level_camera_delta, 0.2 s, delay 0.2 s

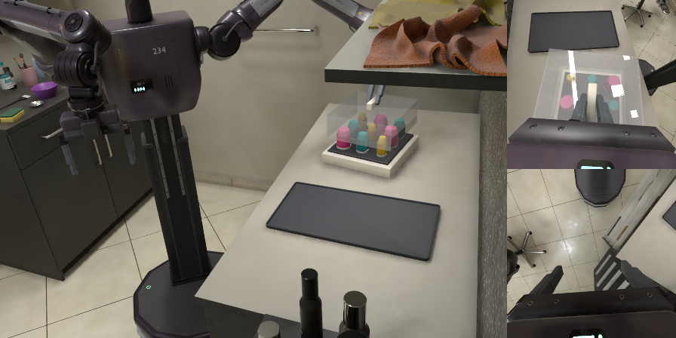R -363 453 874, 0 100 0, 97 0 24, 110. L 337 583 1418, -33 82 -46, -81 0 58, 18. Base. Camera 780, -4 49 87, 100 9 0

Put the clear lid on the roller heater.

R500500501500500500500 L500547500500500500494
